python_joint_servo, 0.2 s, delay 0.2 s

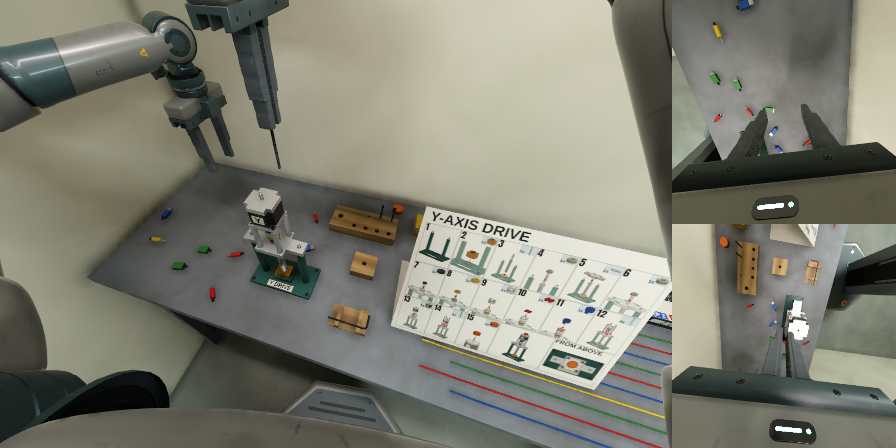R joints 123 -6 -87 79 -58 95 6, 476 169 1211, 0 0 -100, -99 16 0, 7. L joints 101 55 -95 93 -83 94 -61, 625 392 1006, -1 0 -100, 99 -16 -1, 60. Torso joints 677. Base. Head 9 50. Camera 132 15 1397, 63 10 -77, 15 -99 0
right.servo_j([2.147, -0.097, -1.520, 1.381, -1.012, 1.663, 0.106])
right.gripper.move(0.007)
left.servo_j([1.771, 0.962, -1.664, 1.630, -1.451, 1.636, -1.067])
left.gripper.move(0.060)
torso.move(0.677)
base.move(0.000, 0.000, 0.000)
head.move(0.151, 0.872)

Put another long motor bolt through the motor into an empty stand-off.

right.servo_j([2.160, -0.211, -1.501, 1.405, -0.996, 1.599, 0.233])
left.servo_j([1.771, 0.959, -1.664, 1.628, -1.451, 1.636, -1.066])
head.move(0.151, 0.870)
